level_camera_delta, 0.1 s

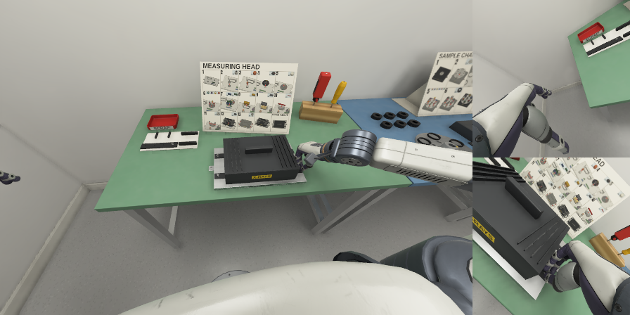R 241 466 361, 0 100 0, -30 0 96, 1, tips 15 37 124, 24 53 126, 6 53 125, -10 41 63, -22 40 57. L -521 320 155, -1 100 0, 42 0 -91, 96, tips 15 12 123, 23 -106 124, 7 -106 126, -10 -41 66, -22 -39 59. Base. Head -13 49. Camera 508, 0 76 66, 100 0 0

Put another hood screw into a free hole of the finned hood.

R499504500500500500499t500502499i499498499m500499500r500500500l500500500 L500500500t500500500i500500500m500500500r500500500l500500500 B500500500
